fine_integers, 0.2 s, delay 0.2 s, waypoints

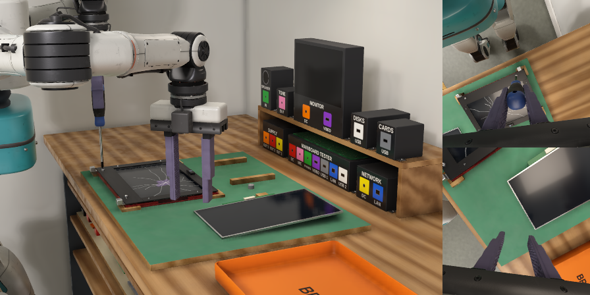R 395 -331 98, 0 0 -100, 82 -57 0, 50. L 291 116 194, 0 0 -100, 18 98 0, 31. Base. Camera 112 -1463 489, 28 93 -25, 96 -29 -2
39463,-33065,9835,-27783,-14601,-48,5030,29064,11579,19439,-2862,-31276,24,3101,0,0,0

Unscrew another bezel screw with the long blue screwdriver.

39481,-33051,9757,-27783,-14600,-47,5030,29115,11501,18738,-10148,-29781,-51,38,26,-3,-10
